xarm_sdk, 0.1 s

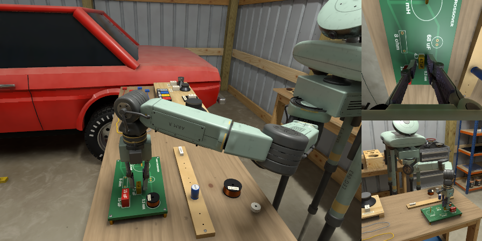R 816 78 65, 0 0 -100, -100 0 0, 25. Base. Camera 789 582 512, -17 -88 -44, -98 17 3
arm.set_servo_cartesian([815.9, 77.6, 65.0, 179.9, -0.1, -89.9])
arm.set_gripper_position(178)
base.move(0.0, 0.0, 0.0)

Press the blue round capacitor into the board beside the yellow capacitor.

arm.set_servo_cartesian([798.6, 81.4, 96.0, 180.0, -0.1, -89.9])
arm.set_gripper_position(277)
base.move(-0.1, 0.0, 0.0)
